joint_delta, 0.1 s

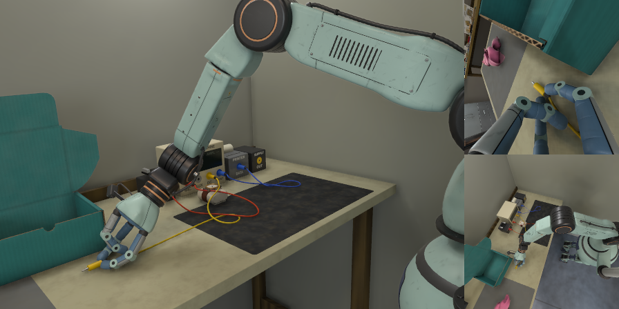R joints -18 54 88 85 42 43, 541 362 16, 12 76 -64, -10 -63 -77, 24, tips 0 28 103, 13 7 142, -15 7 144. Torso joints 290. Base. Camera -155 630 391, 71 -66 -24, -69 -73 -5

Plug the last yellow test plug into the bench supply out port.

R500500500500500500512t500500500i510505499m491506499 B500500500
